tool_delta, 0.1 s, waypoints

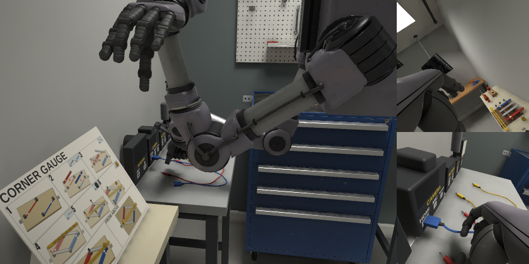R -111 521 1169, -38 93 3, 30 9 95, 14, tips 15 27 108, 23 67 110, 5 44 74, -11 40 66, -27 38 59. L -100 74 497, -20 85 -49, 20 52 83, 96, tips 15 12 123, 26 -105 124, 5 -106 125, -16 -106 122, -40 -102 103. Base. Camera 571, 0 32 95, 100 0 0

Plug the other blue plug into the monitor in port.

R460468502510498459499i499500500m500500500r500501499l500500499 L500501500500501501500 B500500500
